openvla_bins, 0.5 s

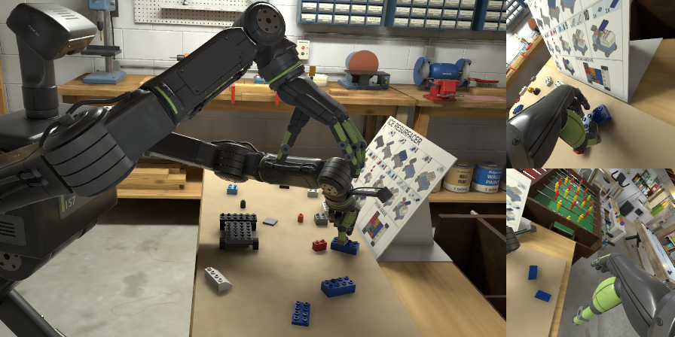R 102 -10 729, -5 94 33, 97 12 -21, 96, tips 15 -12 123, 21 106 124, 4 106 125, -13 107 122, -28 104 102. L 225 174 1116, -4 94 33, -43 29 -86, 14, tips 17 -26 106, 17 -68 107, 6 -43 74, -10 -41 66, -22 -39 59. Base. Camera 563, 5 -94 -33

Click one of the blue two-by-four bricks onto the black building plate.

128 128 128 128 128 128 255 128 128 128 128 128 128 128 128 128 128 128 128 128 128 128 128 134 130 128 130 129 34 128 126 128 128 130 128 128 128 128 128 128 128 128 128 128 128 128 128
